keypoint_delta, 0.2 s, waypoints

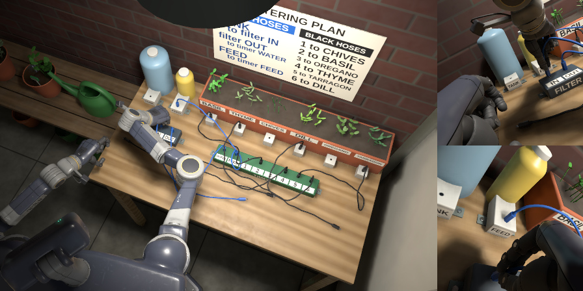R -263 1441 778, 2 100 2, 67 -3 74, 0, tips 15 40 124, 24 51 125, 6 56 126, -10 42 60, -21 40 54. L -454 1408 630, 40 87 28, -35 42 -84, 26, tips 17 -18 107, 16 -75 108, 7 -44 74, -10 -40 66, -22 -39 59. Base. Camera 2372, -1 91 42, 100 2 0

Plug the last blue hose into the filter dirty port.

R500503500499499500499499500t500503499i500499500m500497499r500500500l500500500 L500500500t500500500i500500500m500500500r500500500l500500499 B500500500
